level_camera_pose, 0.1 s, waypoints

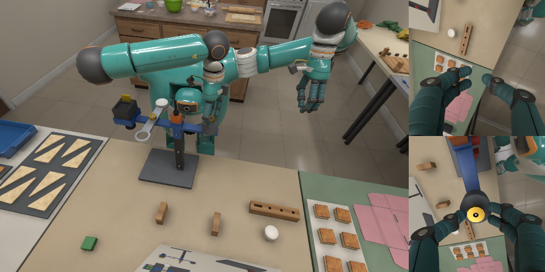R 40 449 510, 2 100 0, 35 0 94, 33, tips 0 -26 145, 12 24 146, -12 25 146. L 325 382 500, 2 98 -20, -7 21 98, 15, tips 0 16 145, 12 -16 147, -12 -16 147. Base. Camera 805, 3 73 68, 100 -4 0
R510612377502600500535500594033t500500500i500500500m500500500 L581596375502598480493521598015t500500500i500500500m500500500 B500500500

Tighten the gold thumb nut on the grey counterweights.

R510612377502600500484501599033 Li500501499m500501499
